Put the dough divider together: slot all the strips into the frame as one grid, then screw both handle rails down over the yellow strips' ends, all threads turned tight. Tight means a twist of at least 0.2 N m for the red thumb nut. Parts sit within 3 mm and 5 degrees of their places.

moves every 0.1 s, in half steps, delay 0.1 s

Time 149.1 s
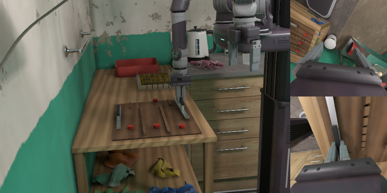C517 R534626631499600500400499490013e542500636 L576566519500600500541500409094e592452557

R503416514
R504426530
R504454558
R503480586
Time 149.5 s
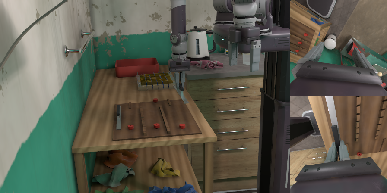C517 R534612635499600500401499490013e542487639 L576566519500600500541500409094e592452557

R504494605
R503498614
R503500614502502499500
R503500614
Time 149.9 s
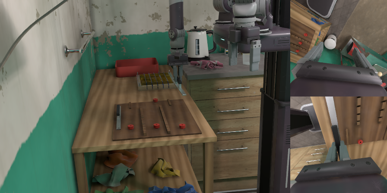C517 R535611657500600500400500490013e543484657 L576566519500600500541500409094e592452557

R503498616
R503498616
R503500616
R503500616
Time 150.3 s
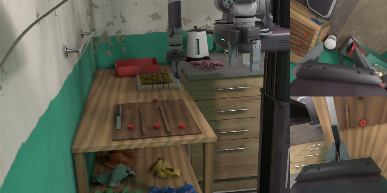C517 R535610684500600499400500491013e544484683 L576566519500600500541500409094e592452557

R503500616
R501500616502502499500
R503500616
R504500611
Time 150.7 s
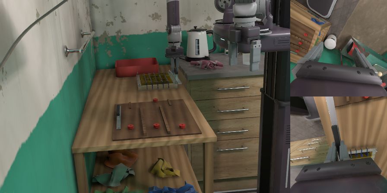C517 R535610708500600499400500492013e543484704 L576566519500600500541500409094e592452557

R503500592
R503500573
R501500563
R503500561
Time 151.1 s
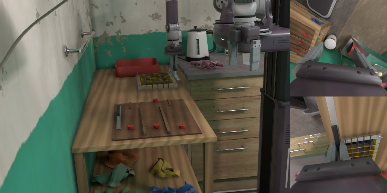C517 R536610725500600499400500492013e542484719 L576566519500600500541500409094e592452557

R503500561
R503500561502502499500e518506532 Le499498498
R502498565
R504496583
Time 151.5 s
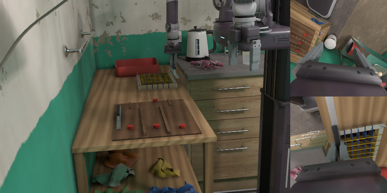C517 R535612735500600499400499492013e544485726 L576566519500600500541500409094e592451556

R502494601
R504502605
R502506601
R501522580
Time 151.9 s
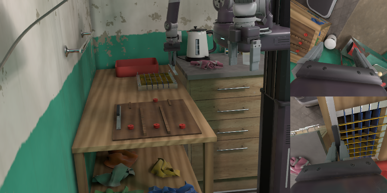C517 R536611756500600499400500493013e551489735 L576566519500600500541500409094e592452556

R501540555
R499542528
R499530509
R500516500
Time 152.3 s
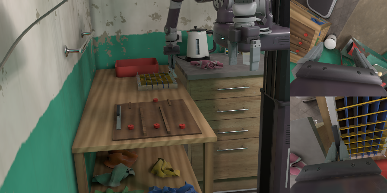C517 R536619767501600500400501493013e553499741 L576566520500600500541500409094e592452556

hold
hold
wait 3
R501496497
R501496496
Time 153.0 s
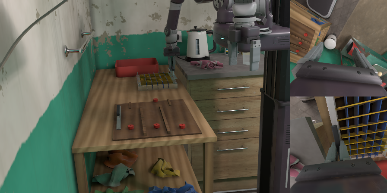C517 R536621767500600500400500493013e553501741 L576566519500600500541500409094e592452556

hold
hold
hold
R499504498
R499510498
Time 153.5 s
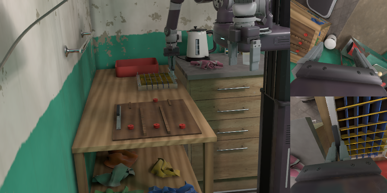C517 R536621767500600500400500493013e553501741 L576566519500600500541500409094e592452556

R500512500
R500510500
R501506497
hold
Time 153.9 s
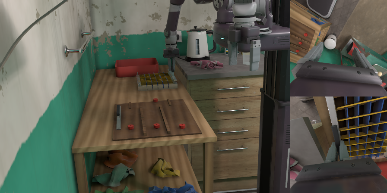C517 R536623767500600500400500493013e552504742 L576566519500600500541500409094e592452556

hold
hold
R502506499
R502512499
R502516499
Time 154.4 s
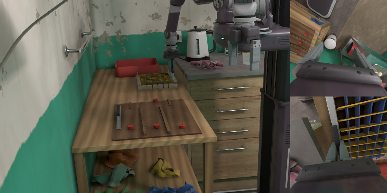C517 R536626767500600500400500493013e552506742 L576566519500600500541500409094e592452556

R502512499
R501506497
hold
hold
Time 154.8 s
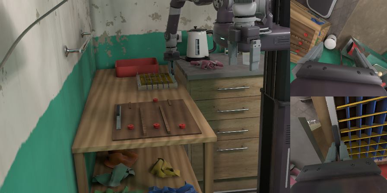C517 R536628767500600500400500493013e552507742 L576566519500600500541500409094e592452556

R502498499500500500513
hold
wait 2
R501496497
R501484497
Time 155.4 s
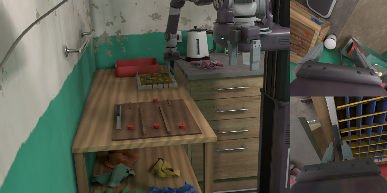C517 R536628767500600500400500493026e552507742 L576566519500600500541500409094e592452556

R499468496500500500515
R494454483
R486446467501502502500
R472460440502502506500
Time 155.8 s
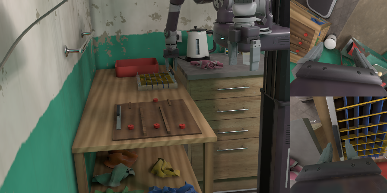C517 R535622766500600500400500493041e552502741 L576566520500600500541500409094e592452556

R460484417501502508500
R453496404501502510500
R449496399501502510500
R454496408503500509500
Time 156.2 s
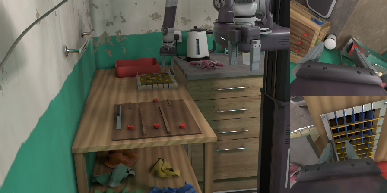C517 R527617750495600502400495494041e545494732 L576566519500600500541500409094e592452557

R459496421503500508500
R459496421501502508500
R455494410501502510500
R453494398501500510500
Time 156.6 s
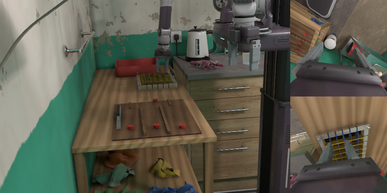C517 R516616729489599505401489495041e538492713 L576566519500600500541499409094e592452557

R450494395501500510500
R448496397502502512500
R448496397502502512500
R448496397501500510500
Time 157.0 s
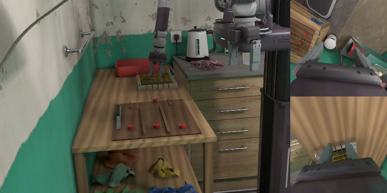C517 R506616707482598508402482496041e536494694 L576566519500600500541500409094e592452557

R448494397501500510500
R448496396501500510500
R448496397501500510500e484510421
R448496397501500510500e489512421
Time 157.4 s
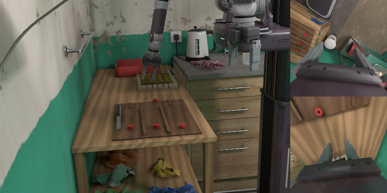C517 R495615685475596511403476496041e532495676 L576566519500600500541500409094e592452557

R448494397502500512500e484510421 Le500500500
R448494397502500512500e481510422 Le501500502
R449494399501500510500e486514424 Le501502504
R449496399501500510500
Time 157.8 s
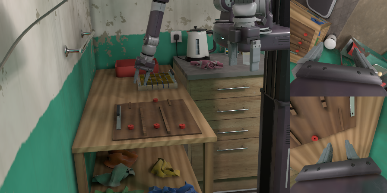C517 R484615663468594514405469495041e528497659 L576566519500600500541500409094e592452557

R448494397503500509500
R448494397503500509500
R448494397502500512500
R449496399502500512500
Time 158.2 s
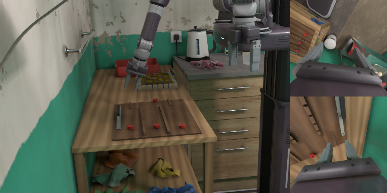C517 R472614641462591517407463495041e528504644 L576566519500600500541500409094e592452557

R453498404501500510500
R457508416501500508500
R466530436501498508500
R479546459
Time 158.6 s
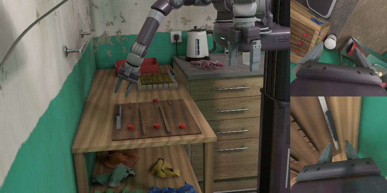C517 R463615622457588519410457494041e530518635 L576566519500600500541500409094e592452557

R489542483
R495526498
R499512504
R499502504501500502500
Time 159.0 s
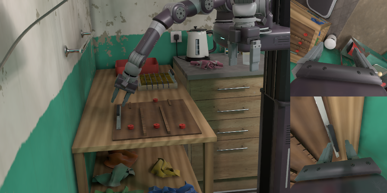C517 R460623618456588519410456493041e531527634 L576566519500600500541500409094e592452557

R501498504
hold
hold
hold
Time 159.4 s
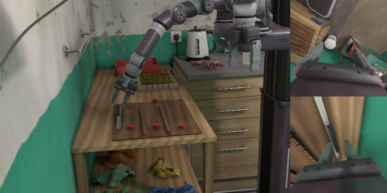C517 R460623618455587519411456493041e531528634 L576566519500600500541500409094e592452557

hold
R502498506
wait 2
R501498504
hold
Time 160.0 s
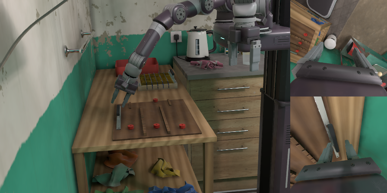C517 R460623618455587519411456493041e531528634 L576566519500600500541500409094e592452557

hold
R503508501
R503520503
R501528504
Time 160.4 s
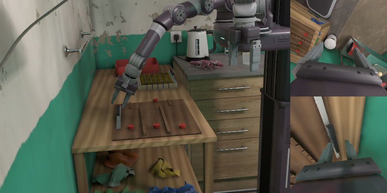C517 R460626618455587519411456493041e531530635 L576566519500600500541500409094e592452557

R501532504
R501526504
R503512501
R503504501
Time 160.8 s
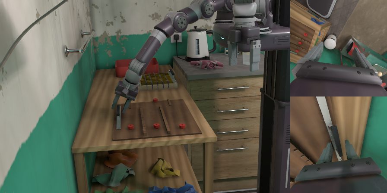C517 R460631619455587519411456493041e532537636 L576566519500600500541500409094e592452557

hold
hold
R501498502500502500466
hold
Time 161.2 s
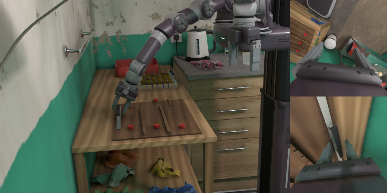C517 R460631619455587519411456494041e533538636 L576566519500600500541500409094e592452557

hold
hold
hold
hold
R503484501
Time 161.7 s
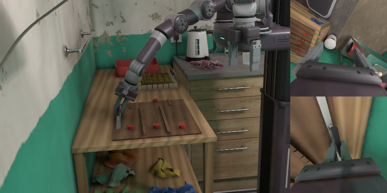C517 R460632619456587520410456494018e533539636 L576566519500600500541500409094e592452557

R503466501
R503438501
R504418505
R505412515500500500500
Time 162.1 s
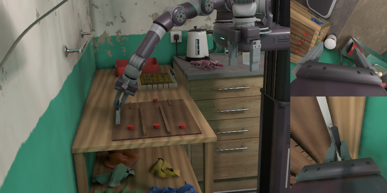C517 R460620619455587519411455494018e531524634 L576566519500600500541500409094e592452557

R506424530
R510452558
R511476583
R513492602
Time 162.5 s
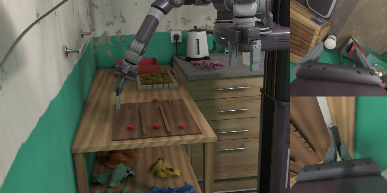C517 R462610627455587519411455494018e530510637 L576566519500600500541500409094e592452557

R516496611
R519500612
R520498610
R520498614
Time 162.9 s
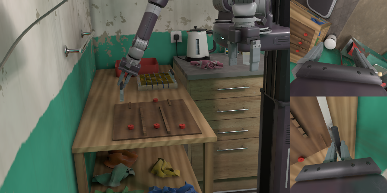C517 R465610653455587519411456494018e526500653 L576566519500600500541500409094e592452557

R519498612
R519498612
R518498610
R516498611
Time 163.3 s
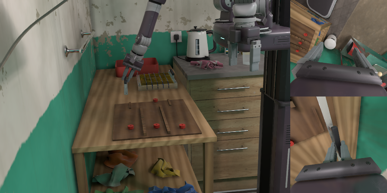C517 R469610676455588518411456494018e527498669 L576566519500600500541500409094e592452557

R517498613
R519498612
R518498608
R518498610
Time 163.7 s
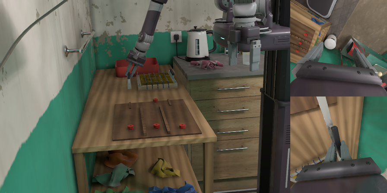C517 R473610700455588518411456494018e532499685 L576566519500600500541500409094e592452557

R518498610
R519498612
R518498608
R518498610
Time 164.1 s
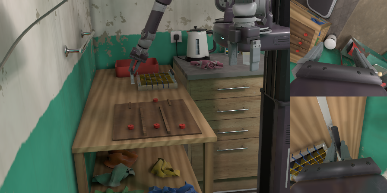C517 R476610720456588518410456494018e537501696 L576566519500600500541500409094e592452557

R518496610
R520496608
R520498608
R516502605
